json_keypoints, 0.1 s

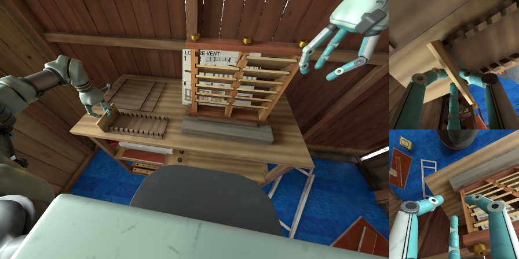R 485 -259 386, 0 -1 -100, 82 58 -1, 49, tips 0 -32 147, 28 16 147, -28 16 147. L 495 551 74, 0 0 -100, 2 -100 0, 25, tips 0 20 147, 18 -11 146, -18 -11 146. Base. Camera 99 13 561, 60 10 -80, 16 -99 0
{"right": {"points": [485.5, -257.8, 505.6, 457.1, -278.5, 385.8, 513.1, -238.8, 385.4], "thumb": [0.0, -32.5, 146.6], "index": [28.3, 16.2, 146.6], "middle": [-27.8, 15.9, 146.5]}, "left": {"points": [494.6, 551.1, 193.6, 495.1, 528.2, 73.7, 494.1, 573.3, 73.5], "thumb": [0.0, 20.4, 146.8], "index": [17.6, -10.7, 146.3], "middle": [-17.6, -10.6, 146.4]}, "base": [0.0, 0.0, 0.000]}

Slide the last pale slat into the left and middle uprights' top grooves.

{"right": {"points": [485.8, -257.6, 505.6, 457.3, -278.2, 385.8, 513.3, -238.5, 385.3], "thumb": [0.0, -33.1, 146.7], "index": [28.6, 15.4, 146.5], "middle": [-28.3, 15.3, 146.5]}, "left": {"points": [494.5, 551.1, 193.8, 494.9, 531.7, 73.9, 494.1, 569.9, 73.7], "thumb": [0.0, 16.4, 147.8], "index": [14.6, -8.7, 146.3], "middle": [-14.6, -8.6, 146.4]}, "base": [0.1, 0.1, 0.000]}
